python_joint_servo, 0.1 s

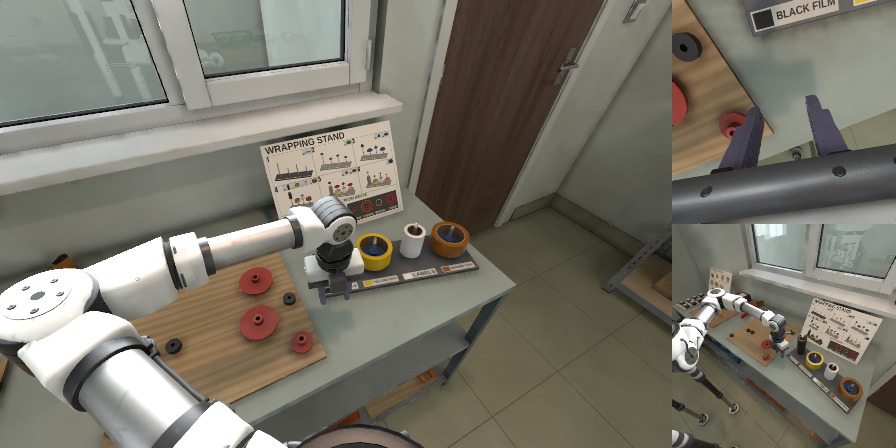R joints -77 94 95 126 89 83 107, 619 94 102, 1 -1 -100, 40 -91 1, 42. Torso joints 580. Base. Camera 252 17 658, 72 15 -67, 20 -98 0
arm.servo_j([-1.344, 1.646, 1.655, 2.200, 1.559, 1.446, 1.874])
arm.gripper.move(0.042)
torso.move(0.580)
base.move(0.000, 0.000, 0.000)

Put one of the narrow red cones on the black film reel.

arm.servo_j([-1.503, 1.642, 1.694, 2.299, 1.595, 1.423, 1.932])
